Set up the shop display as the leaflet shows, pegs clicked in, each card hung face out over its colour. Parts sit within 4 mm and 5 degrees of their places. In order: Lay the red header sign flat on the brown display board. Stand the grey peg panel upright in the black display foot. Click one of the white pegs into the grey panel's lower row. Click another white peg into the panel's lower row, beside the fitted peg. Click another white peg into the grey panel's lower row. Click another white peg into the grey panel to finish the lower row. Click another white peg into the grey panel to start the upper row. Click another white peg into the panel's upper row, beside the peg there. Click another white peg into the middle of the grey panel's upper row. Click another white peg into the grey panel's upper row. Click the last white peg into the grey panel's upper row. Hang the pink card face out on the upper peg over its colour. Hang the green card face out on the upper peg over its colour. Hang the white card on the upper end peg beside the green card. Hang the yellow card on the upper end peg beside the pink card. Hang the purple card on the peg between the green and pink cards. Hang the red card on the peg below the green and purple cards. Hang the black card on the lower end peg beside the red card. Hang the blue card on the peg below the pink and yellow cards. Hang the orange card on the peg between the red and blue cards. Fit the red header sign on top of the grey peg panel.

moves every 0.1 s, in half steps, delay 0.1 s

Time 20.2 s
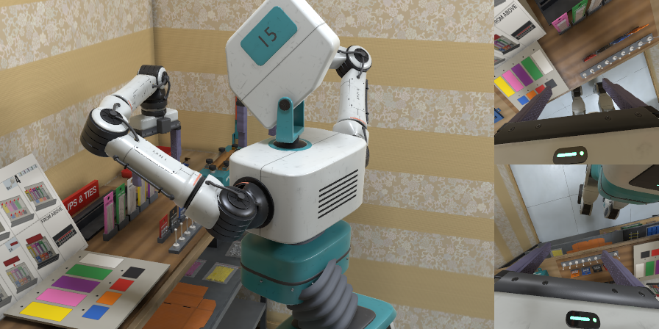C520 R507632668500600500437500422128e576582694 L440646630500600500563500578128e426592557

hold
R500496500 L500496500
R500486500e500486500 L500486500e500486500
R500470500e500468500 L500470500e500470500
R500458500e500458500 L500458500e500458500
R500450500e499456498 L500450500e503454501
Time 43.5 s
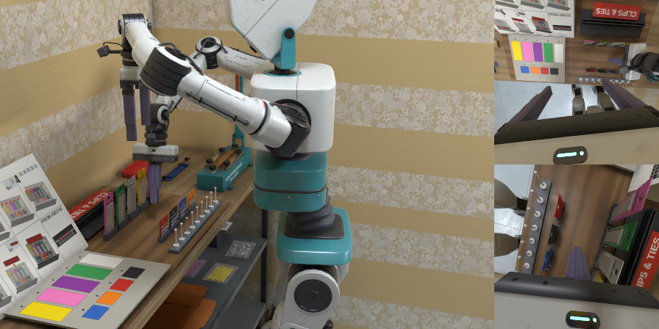C520 R429686675496598480401500516000e469583746 L430615628500600500507500600128e458562562

B500500557
B500500546
B500500530
R501500502 L499500503 B500500512
R501500504 L499500504
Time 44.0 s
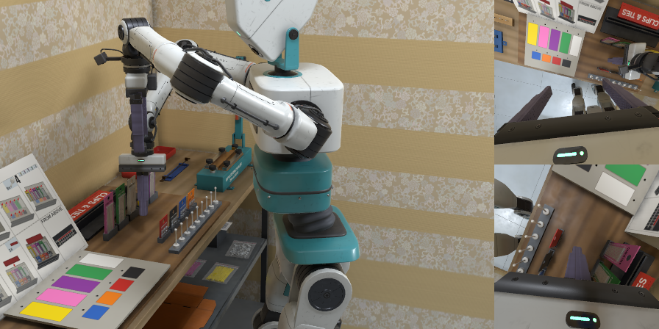C520 R425686656500598480400500498000e451583731 L435615609500600500490500599128e475562548

hold
hold
hold
R498476501500500500540
R496448501500500500540
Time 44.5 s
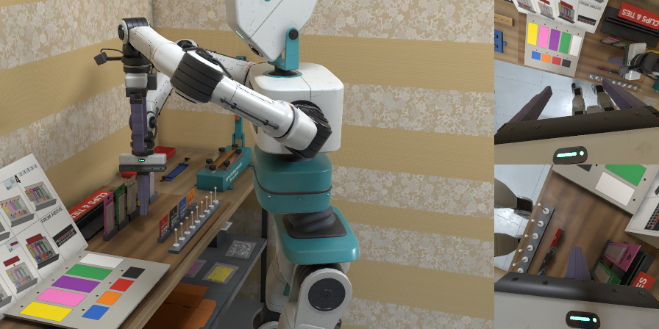C520 R425685657500598480400500499000e451583731 L434615610500600500490500600128e475562548

R492422502500500500540
R489406505500500500540
R478402517498504501540
R465410530496508499540e525472528
R448436549494512500527e525488534
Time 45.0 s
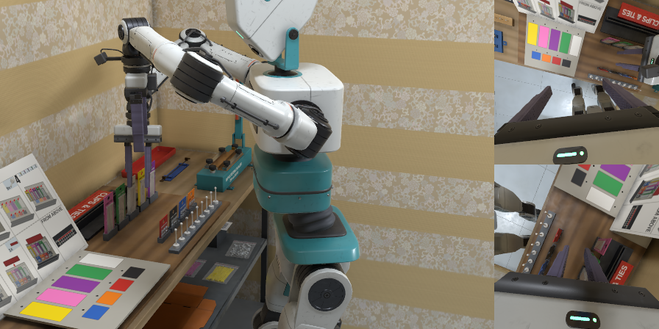C520 R421662659499598478400499501049e456575736 L434615610500600500490500600128e475562548

R432462565492514500500e523504539
R425484575492516500500
R422498579490518501500
R422504579490520501500
R423508576492520502500
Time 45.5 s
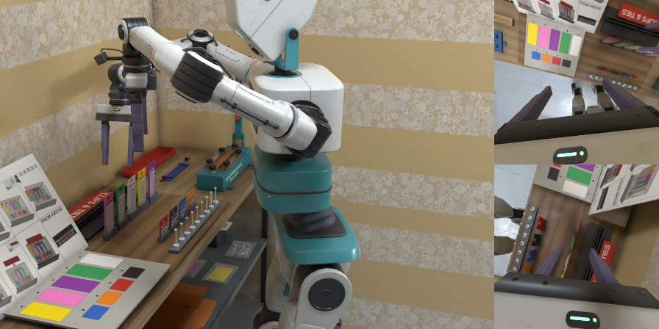C520 R402655678495595470401500516065e461577746 L434615610500600500490500600128e475562548

R427520569492516502500
R430534559492514502500
R439548548494510502500
R449560537497508503500
R459566523
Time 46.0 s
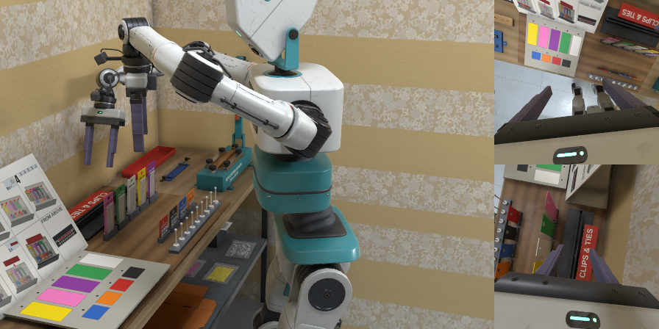C520 R384663695490593464404501528065e459587747 L434615610500600500490500600128e475562548

R465570517
R472570511
R475568508500502500500
R479556506
R485542505
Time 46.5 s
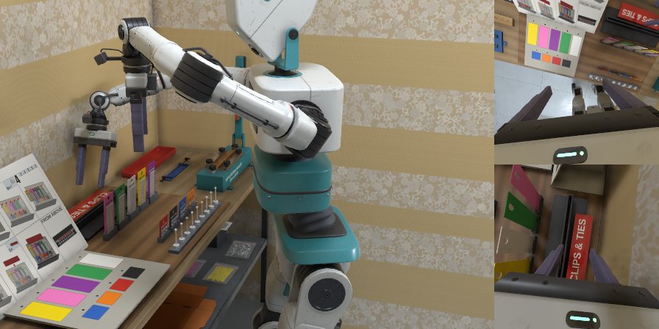C520 R375682698489593464405501530065e454599741 L434615610500600500490500600128e475562548

R492522502
R498508501
hold
hold
R489500478498500501500
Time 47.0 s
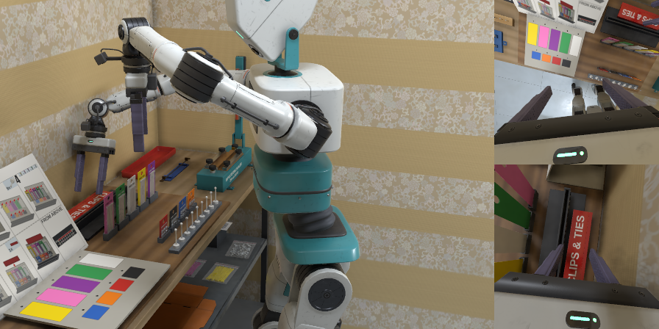C520 R374687699489593464405500530065e452603738 L434615610500600500490500600128e475562548

R481500458496500501500
R477504444494500502500e483506457
R477508446495502504500
R482516462497502503500
R490524482
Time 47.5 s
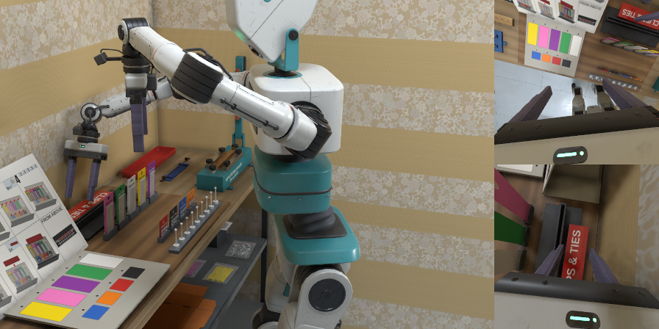C520 R369688687487591461405500531065e448605730 L434615610500600500490500600128e475562548

R496518493498500501500
hold
hold
hold
R500502500
R501506502
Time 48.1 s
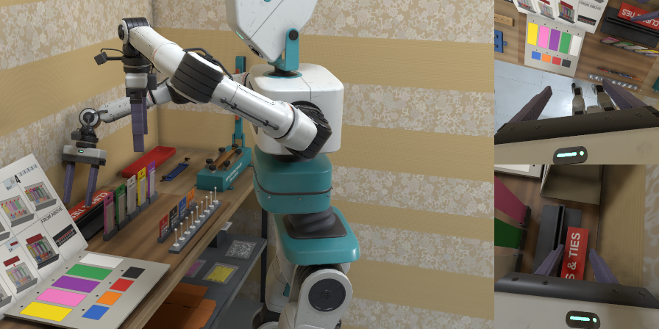C520 R368691686487591460405500531065e448608726 L434615610500600500490500600128e475562548

R501510502
R500512500
R501512497
R502510499
R500510500
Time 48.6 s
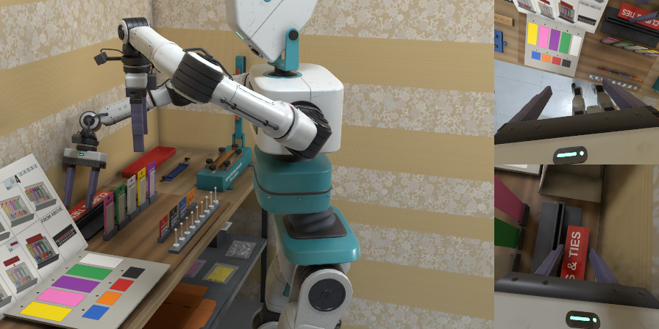C520 R368693686487591460405500531065e448609726 L434615610500600500490500600128e475562548

R500510500
R500508500
R500508500
R500510500
R500512500
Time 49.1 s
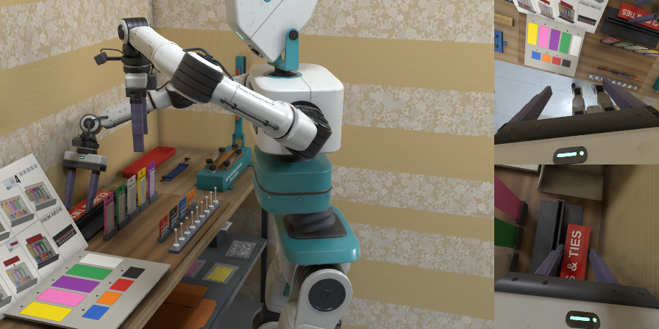C520 R368696686487591460405500531065e447611725 L434615610500600500490500600128e475562548

hold
R500504500
hold
hold
hold
R500500500500500500493
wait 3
